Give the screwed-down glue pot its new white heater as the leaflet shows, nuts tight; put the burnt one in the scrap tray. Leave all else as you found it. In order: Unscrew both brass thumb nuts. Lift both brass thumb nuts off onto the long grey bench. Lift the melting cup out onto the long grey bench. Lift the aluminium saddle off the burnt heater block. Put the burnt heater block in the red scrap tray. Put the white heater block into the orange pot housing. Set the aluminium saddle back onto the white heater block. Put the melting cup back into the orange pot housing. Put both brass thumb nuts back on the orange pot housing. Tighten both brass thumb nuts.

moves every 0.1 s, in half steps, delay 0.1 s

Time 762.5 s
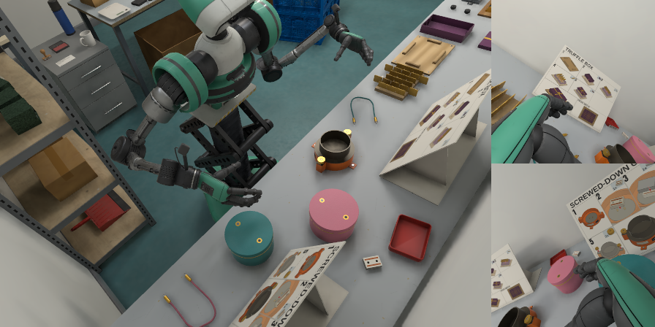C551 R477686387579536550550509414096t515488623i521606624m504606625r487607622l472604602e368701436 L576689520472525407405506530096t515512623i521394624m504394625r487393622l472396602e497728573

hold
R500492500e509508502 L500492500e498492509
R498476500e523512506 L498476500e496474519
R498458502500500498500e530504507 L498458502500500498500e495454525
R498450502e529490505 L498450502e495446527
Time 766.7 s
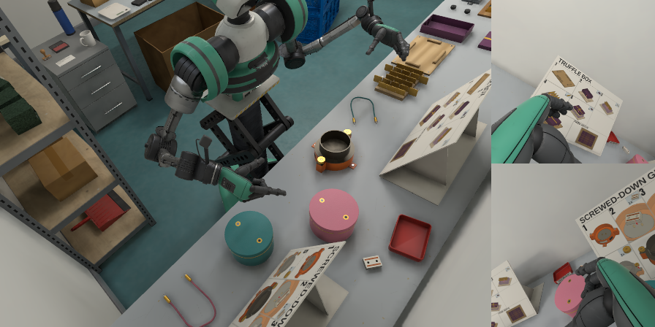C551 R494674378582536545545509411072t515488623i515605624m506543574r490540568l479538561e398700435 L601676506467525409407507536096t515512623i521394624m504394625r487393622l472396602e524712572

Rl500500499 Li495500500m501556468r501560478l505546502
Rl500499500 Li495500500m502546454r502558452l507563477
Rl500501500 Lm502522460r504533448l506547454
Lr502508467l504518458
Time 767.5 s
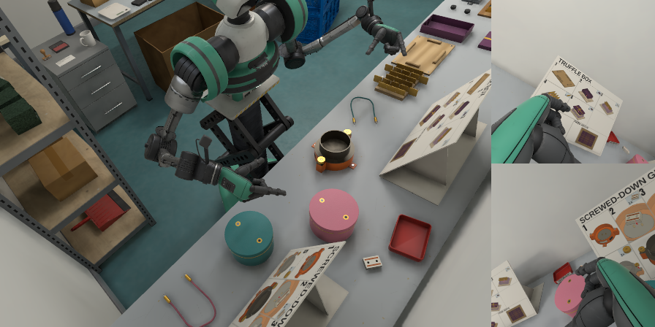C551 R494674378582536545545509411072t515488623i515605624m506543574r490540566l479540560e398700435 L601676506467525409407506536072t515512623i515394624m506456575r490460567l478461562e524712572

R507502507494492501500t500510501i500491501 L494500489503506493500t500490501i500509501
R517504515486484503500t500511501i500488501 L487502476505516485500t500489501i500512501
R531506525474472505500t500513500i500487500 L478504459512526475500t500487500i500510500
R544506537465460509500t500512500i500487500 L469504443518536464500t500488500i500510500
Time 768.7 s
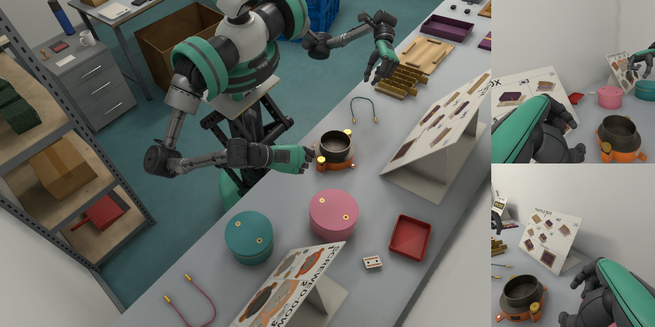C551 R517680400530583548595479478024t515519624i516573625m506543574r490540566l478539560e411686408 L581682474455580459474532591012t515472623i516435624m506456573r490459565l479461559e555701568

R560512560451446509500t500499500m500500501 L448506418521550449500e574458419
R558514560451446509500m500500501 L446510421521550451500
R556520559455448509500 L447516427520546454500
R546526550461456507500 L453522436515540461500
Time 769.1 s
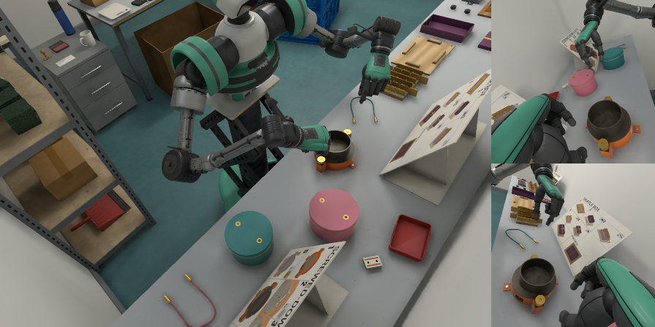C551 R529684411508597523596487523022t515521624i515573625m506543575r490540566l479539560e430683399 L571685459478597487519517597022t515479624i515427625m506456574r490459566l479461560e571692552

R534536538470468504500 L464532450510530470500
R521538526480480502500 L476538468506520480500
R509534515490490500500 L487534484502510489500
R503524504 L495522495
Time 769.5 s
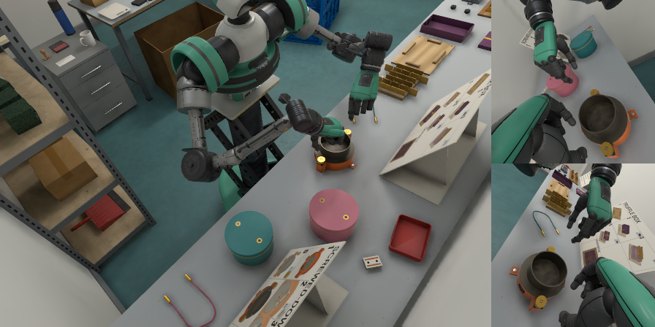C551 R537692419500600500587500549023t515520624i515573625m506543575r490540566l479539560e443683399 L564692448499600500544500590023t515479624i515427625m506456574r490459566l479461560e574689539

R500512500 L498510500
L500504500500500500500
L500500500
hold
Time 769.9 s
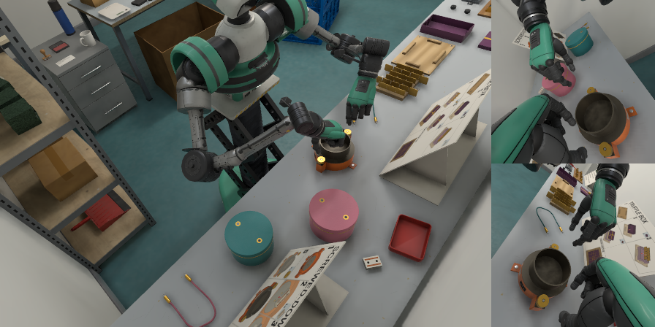C551 R537695419500600500587500550023t515520624i515573625m506543575r490540566l479539560e443684399 L564695448500600500544500590023t515479624i515427625m506456574r490459566l479461560e573690539

hold
R498502502t500502500i500499500 L500502502t500499500
R499508504t500508500i500493500 L500508502t500493500i500506500
R497514507t500512500i501489500 L499516504t500489500i500511500
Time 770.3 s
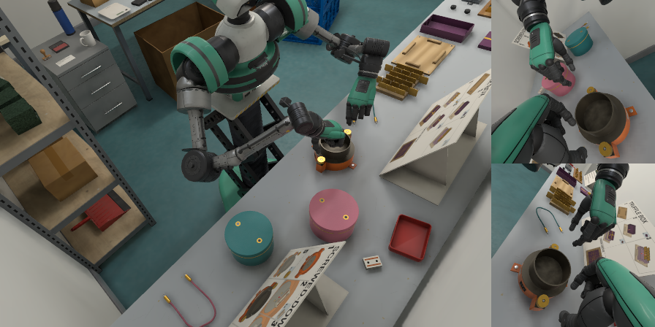C551 R537695419501600500587500549020t515523624i515572625m506543575r490540566l479539560e442684399 L564695448500600500544500590020t515478624i515428625m506456574r490459566l479461560e573690540

R495520507500498502500t500511500i501488500 L498522509t500489500i500511500
R494528509t500503500i500495500 L498530511500498500500t500490500i501511500
R494536511500498500500t500504499i500495499m500500499r500500499l500500499 L498538513t500499499i500503499m500500499
R494538513t500501500i500498500m500501500r500501500l500501500 L498542513t500502500i500501500m499500500
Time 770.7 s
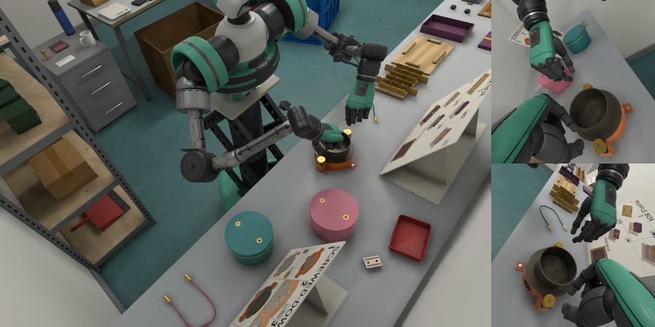C551 R536700421500600500586500550006t515532624i516561625m506543575r490540566l479539560e441685400 L564701450500600500544500590003t515466624i516440625m506456574r490459566l479461560e572692542

R494536513t500503500i500496500 L498540513500498500500t500498500i500502500
R494532511t500503501r500500501 L498534511t500497500i500504500r500500499l500500499
R496526509500498500500t500503499i500497499 L498526511t500500501i500501500r500501500l501500500
R497516507t500509497i501491497m500499497r500500498l500500498 L499518506t499500500m501500500l501500500
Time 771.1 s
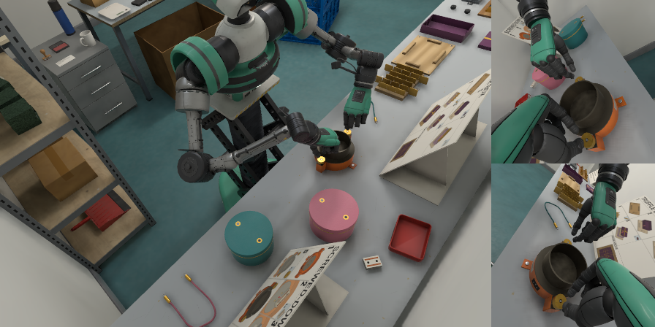C551 R535708423500600500586500551001t515535625i516558625m506544575r490540566l479540560e438688402 L563709452500600500543500590000t516465624i516443625m506456574r490460566l479461559e570694548

R499512504t500501500i500500501m500499500r500500499l500499500 L501512504t500496499i501504499m501500499r500500499
R498516502r500500501 L500516502t500498500i500500501m501500500r500499500
R498520500i499504501r500500501 L500520500t500497499i500502499
R500514500 L500516500t501493498i501507497m500500498r500500498l500500498
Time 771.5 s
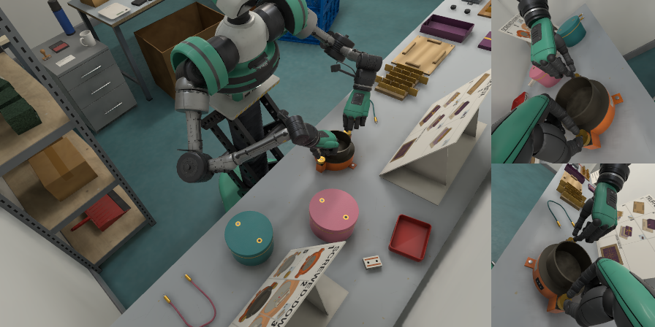C551 R534711424500600500586500551000t515537624i516557626m506543574r490540566l478539559e437689403 L563712453500600500543500590000t515464624i516444625m507456574r490460566l479461560e569695550

R500508500 L498508500t500500501i500499500m499500500r499500500l499500500
hold
Lr500500501l500500501
Li499497501
hold
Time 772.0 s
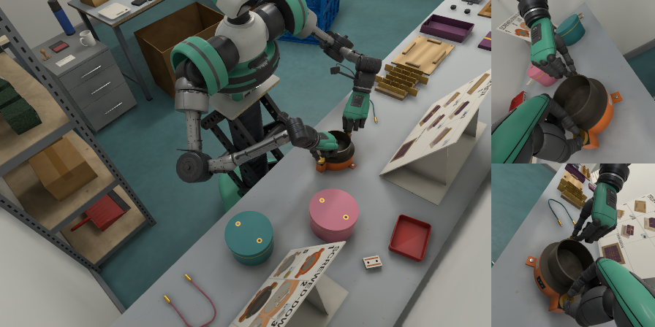C551 R535713424500600500586500551000t515536624i516556626m506543574r490540566l478539560e436690403 L563714453500600500543500590000t515464625i516444625m506456574r490460566l479461560e568696551

Ri500501501 Li499496501
R500504500
R500506500 Li499495502
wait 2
Ri500503500 Li499495501
Li499494501
R500508500500492502500 L502504498500492500500
R500510500500450502500i499503501 L502508498500450502500i499493501e481516518
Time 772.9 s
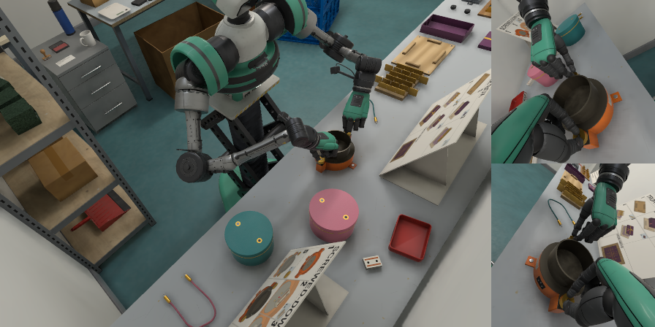C551 R535713424500600500586500552000t515536624i516557625m506543575r490540566l478539560e436690403 L563714453500600500543500591000t515464625i516444625m506456574r490460566l479461560e568696551

R502514500500404502500 L502512498500404502500e466528525
R502514500500380502500 L502514498500380500500e457538510
R500514500500376502500 L504512499502374500500i498491503e454544480
R502508500500374502500i499505502e602462501 L506506499502374502500i498491503
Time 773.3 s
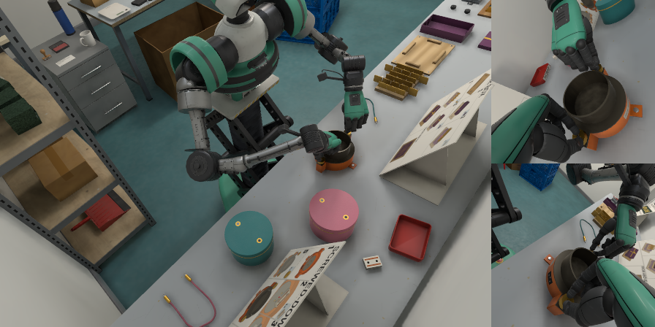C551 R535713424501600500546500589000t515536625i516555625m506543574r490540566l478539560e447687402 L563714453500600500489500599000t515464625i517445624m506456574r490460566l479461560e563700554

R502502500500390502500i499506502e585430486 L506500499502390502500i498491503
R504490499500474502500e515440471 L506490499502472500500i498490502
R502482500500564502500t498501499i500501500e441476470 L504482499502564498500
R500482500500612500500t499500500i500498499e402502476 L500484502500614498500i500502500
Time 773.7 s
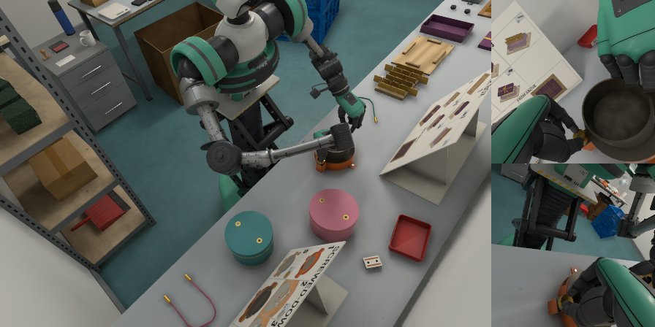C551 R535712424500600499485501599001t516536625i515560626m506543575r490540566l478539560e461677399 L563713453499600500433500574001t515464625i515438627m506456574r490460566l479461560e556706545

R498490500500624498500e391504484 L496488503498624498500i501505499
R498498500502626498500 L498494500498624500500i501506499e539464511
R500498500502624498500i500499500 L502496498498624500500
R500498500502620498500 L504500497498620500500
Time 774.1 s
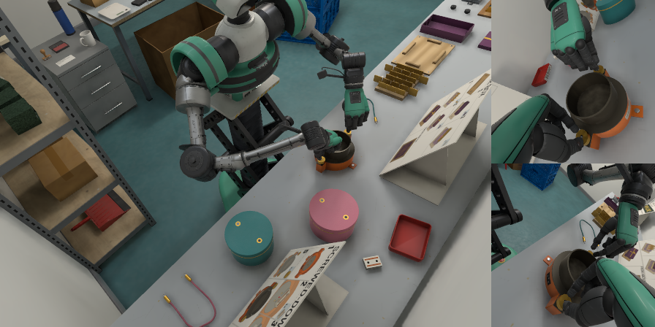C551 R535710424499600499572501569000t515536625i516558625m506543575r490540566l478539560e437677395 L563711453501600501521499598000t515464625i516442626m506456574r490460566l479461560e567697550

R500498502500616498500 L504498499498616500500
R500498502500616498500 L502498500498616502500
R500496502500618498500 L498498498498620502500e524462412
R502506502498620498500 L498506498500622500500e537434418
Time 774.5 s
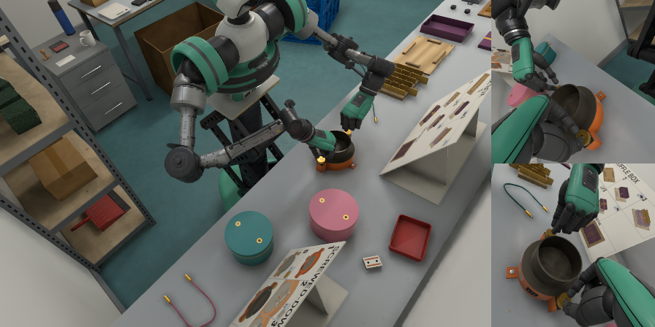C551 R535710424498600500600502503000t515536625i516557626m506543575r490540566l478539560e432677396 L563711453501600500582499558000t515464625i516442626m506456574r490460566l479461560e572692540

R502516502498622498500 L498518498500622500500e545410424
R502516502498590498500 L504518501502588500500e530428445
R502506502498542498500 L504508501500540500500e511466473
L500502502500508500500e503492495
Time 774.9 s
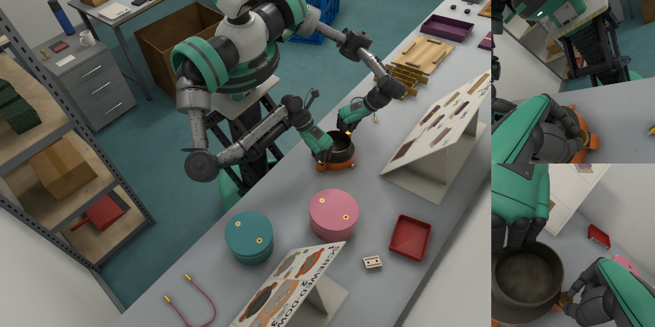C551 R535713424500600501573501431000t515536625i516556625m506543575r490540566l478539560e444686401 L563714453500600500598500482000t515464625i516442626m506456574r490460566l479461560e579678525

R498502500498502500500i500502501 Li500501499
hold
R500502500500498502500i500502500 Lt500500499
R500508500500464502500 L500506500500464500500e510492533
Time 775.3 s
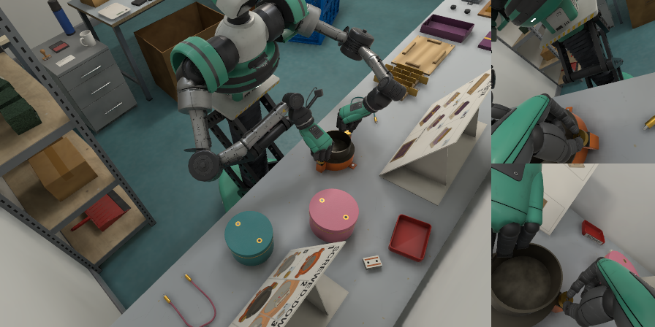C551 R535713424501600500569500428000t515536625i516556626m506543575r490540566l478539560e445687401 L563714453500600500598500478000t515464625i516442626m506456574r490460566l479461560e579677525

R500514500500416502500i499503500 L498512500500416500500
R498514500500386502500 L500512500500386500500
R498514502502380502500 L502512500500378502500t500498499i500501499
R500514500502384502500 L504512501500382502500t502492498i501506498m500500498r500500499l500500499
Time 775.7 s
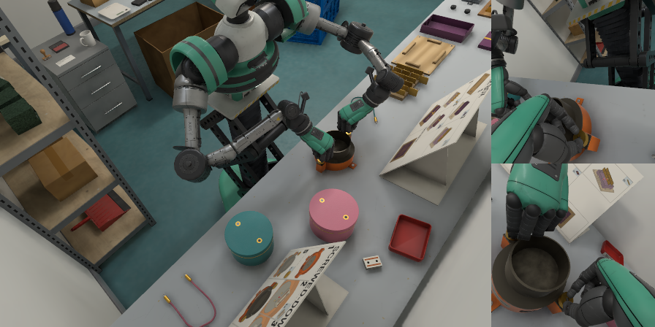C551 R535713424500600499595500469000t515536625i516556625m506543575r490540566l478539560e435681398 L563714453501600499596499526001t514465624i516443625m506456574r490460566l479461560e581677537

R500514500502388502500i499504502e497470484 L502512502500386502500t502486496i502511496m500500497r500500497l501500497
R500514500502390502500 L502512502500388502500t502485496i502513496
R500514500502390502500 L500512502501388504500i502513495m500500497r500500497l501500497e473532552
R500514500502386502500i499506502 L500512502503386504500m500500497r500500497l500500498e460560526
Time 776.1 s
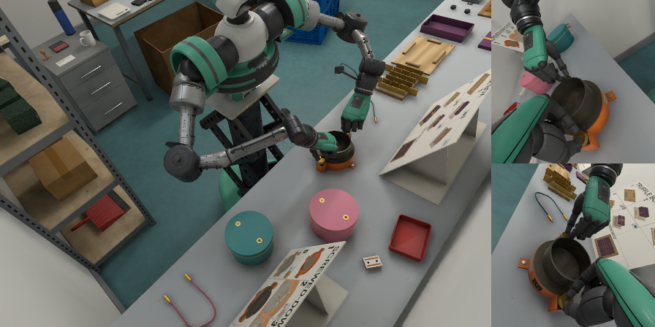C551 R535713424500600499588500548000t515536625i516555625m506543575r490540566l478539560e434674394 L563714453501600499546500589000t513464624i516443625m506456572r490460563l479461557e580677555

R498514502500380502500i499507502 L502512502502380502500t503488496i502512496m500500497l500500498e461564499
R498512502500376502500i499508502 L502510502502376502500t504491497i502510497m500500497r500500497l500500498
R498508502500374502500e611486518 L502506502502374502500t503492497i501509497m500500497l500499498
R498500502500396502500i498509502e593478517 L500498502502396502500t503493498i501507498m500500497r500499497l500499498
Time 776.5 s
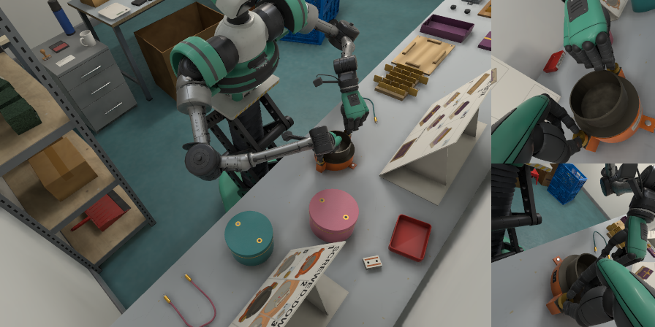C551 R535713424501600500512500599000t515536625i516554625m506543574r490540566l478539560e457673396 L563714453500600499455501589000t514463624i517442626m506456568r490460560l479461554e572691552

R498490502498482502500i498510503 L498488502502482500500t502494498m500500497l500499498
R498482502498570502500i498509502 L498480502502570498500t502491497i501509497m500500497
R498482500500616500500i500499500 L496482503500614498500t501494499i501507498r499499499l500499499
R498490500500624498500i501495499 L496490501498624500500t500505502i499495502m500501510r500501509l500502508
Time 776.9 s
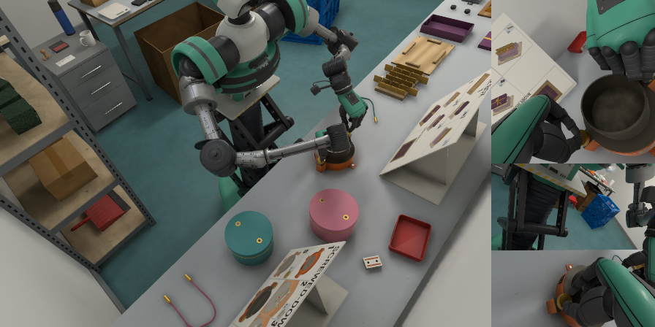C551 R535710424499600499516501599003t515536625i515564627m506543575r490540566l478539560e450673395 L563712453501600501458499591000t515459623i517447624m506456564r490459557l478459552e574687555

R500498500500622498500i501494499 L500494500498622500500r500501509
R500500500502620498500i501496499 L504496497496620503500t500504501i499496501
R500500500502616498500e438510506 L504498497498616502500
R500498502500614498500e466548523 L500498498498614502500
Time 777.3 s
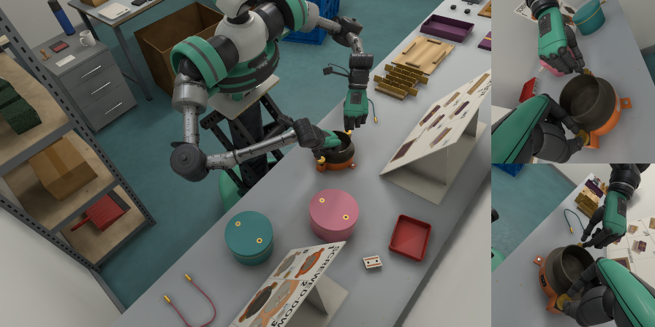C551 R535710424499600500580501560000t515536625i516558626m506543575r490540566l478539560e436672393 L563711453501600501533498594000t515463624i516443626m506457574r490460566l478461560e577682556

R500498502500616498500e495562529 L498498498498616500500
R502498500498618498500 L500498498498618500500
R502506500498620498500 L500508498500622500500
R502518502498620498500 L498518498500620502500e505462399
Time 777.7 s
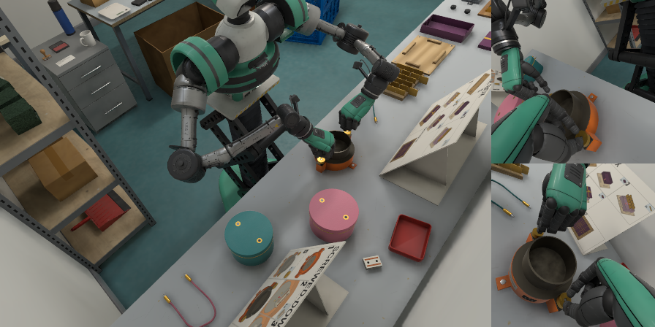C551 R535710424499600501596501471000t515536625i516557626m506543575r490540566l478539560e437685399 L563711453501600500596499529000t515464624i516443626m506457574r490460566l478461560e579681534

R502520502498554498500 L498520498500554502500e513462461
R502516502498458500500 L502514500502458500500e512488542
R498516500498398502500 L500514502502396500500t499500500e506512595
R496514501500382502500i499503501 L502512502502380502500e501512610
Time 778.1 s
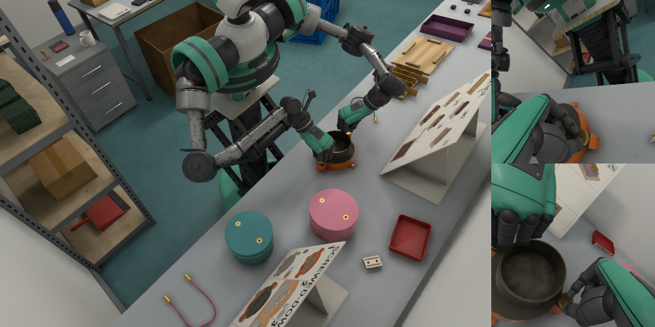C551 R535713424501600500587500450000t515536625i516555625m506543575r490540566l478539560e439686401 L563714453500600499600500506000t515464624i516443625m506457574r490460566l478461560e581676531

R498516500500382502500i499503500 L502512502500380502500e496504607
R500516498502384502500 L502512502500382502500e494496597
R500514498503386504500 L503512504500384502500t502499500i500499500e489500580
R498514500500386502500i499504502 L500512502500386502500e471534552
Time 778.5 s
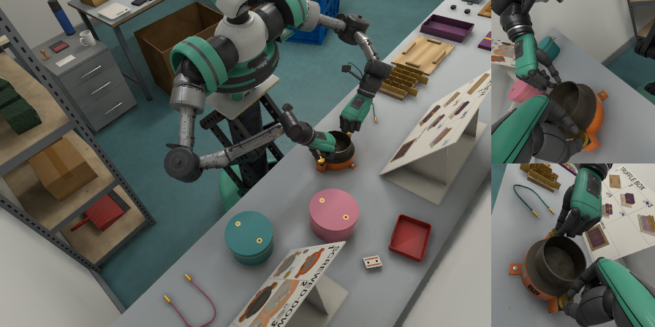C551 R535713424501600500595500531000t515536625i516555624m506543575r490540566l478539560e432677396 L563714453501600500562500578000t514464624i516443625m506457574r490460566l478461560e581676552

R498514500500384502500i499504502e574510506 L500512502500384502500e456568525
R498514500500380502500i499505502 L500512502502380502500t502500500e456572496
R498512502500376502500i499506502e606494510 L500510502502374502500
R500508500500374502500i499507502e610478514 L502506502500372502500
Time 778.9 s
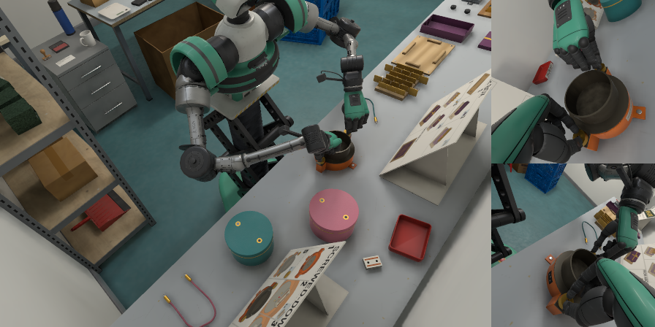C551 R535713424501600500542500591000t515536625i516554625m506543574r490540566l478539560e446678396 L563714453500600500485500599000t514463624i516441625m506457575r490460566l478461560e574686558

R500500500500402502500i498508502 L500498502500402502500t502500500i500501500
R500488500498492502500i498509502 L498486500500492500500
R498482502498578502500 L498480500502576498500t501500500i500502500
R496484501500618500500i500499500 L496482503500616498500t499500500i500501500
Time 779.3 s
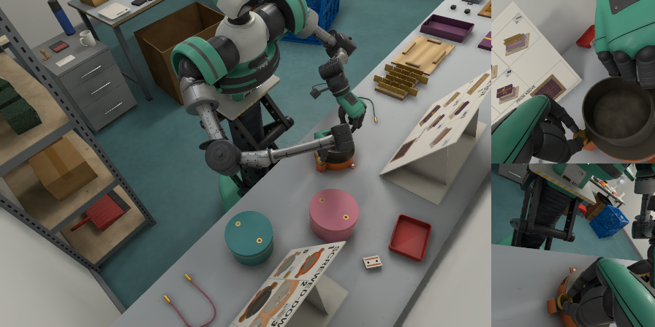C551 R535712424500600500488500599001t515536625i515560626m506543575r490540566l478539560e460675397 L563713453500600500435500576000t516463624i516442626m506457575r490460566l478461560e571693549

R496492501500622500500i501496499 L498490502498624500500
R500498500500622498500e402492490 L502494500496622503500
R502500500500620498500 L504496497496618503500
R500500500500616498500 L502498498498616500500
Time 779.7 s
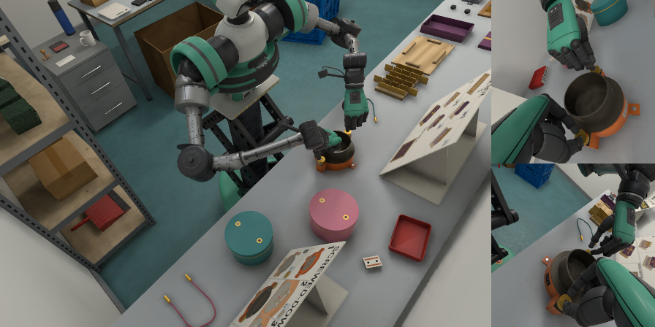C551 R535710424499600499575501566000t515536625i516558626m506543575r490540566l478539560e436675394 L563711453501600501525499597000t516463624i516443626m506457575r490460566l478461560e577683555

R500498502500614498500 L500498498498614500500
R500498502500614498500 L500498498498616502500
R502500502500616498500 L500500498498618502500
R502510502498620498500 L500508498500620500500e503482396
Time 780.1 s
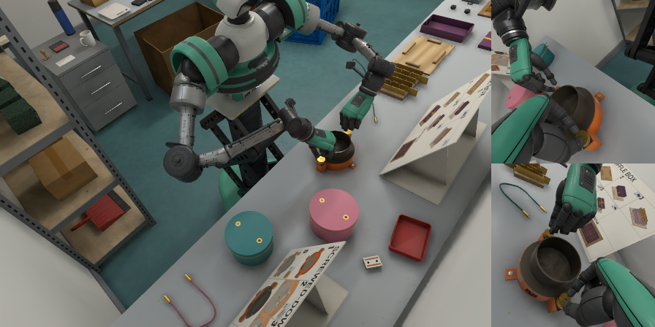C551 R534710424499600501599501490000t515536625i516558626m506543575r490540566l478539560e434677396 L563711453501600500588500547000t516463624i516443626m506457575r490460566l478461560e579682539

R502518500498618498500 L498518498500616500500e508458405
R502520500498546498500 L498520498502544500500e517456470
R500516500498450500500 L500516500502450500500e516482550
R496514503498394502500 L501516504502394502500t498501501e509506600
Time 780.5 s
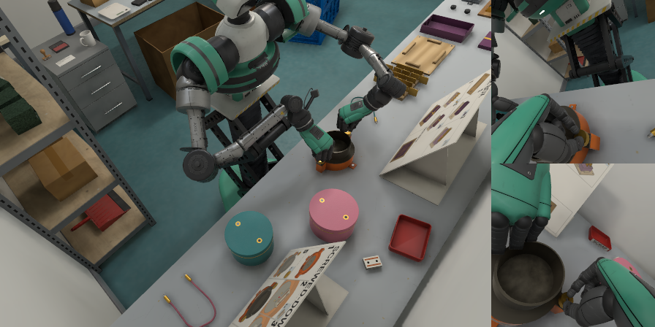C551 R535712424501600501579500438000t515536625i516556625m506543575r490540566l478539560e441683399 L563713452500600499600500492000t517463624i516443626m506457575r490460566l478461560e580675528

R496514503500380502500 L501516504500380502500t499501501
R500516500500384502500e472434473 L500516502501382504500
R500514498500390502500e501434473 L500516500501388504500t503502501
R499514496500396502500i499503501e524464485 L500516500499392504500
